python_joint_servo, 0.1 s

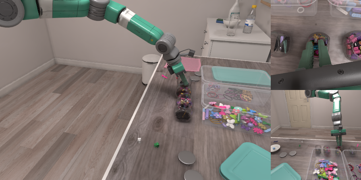R joints -59 89 118 67 -83 -38 145, 632 324 97, 47 14 -87, 30 -95 0, 12. Torso joints 208. Camera 632 -552 559, -24 82 -52, 96 28 0
arm.servo_j([-1.027, 1.552, 2.062, 1.166, -1.442, -0.655, 2.532])
arm.gripper.move(0.012)
torso.move(0.208)

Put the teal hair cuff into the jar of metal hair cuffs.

arm.servo_j([-1.025, 1.540, 2.068, 1.164, -1.419, -0.639, 2.515])
arm.gripper.move(0.027)
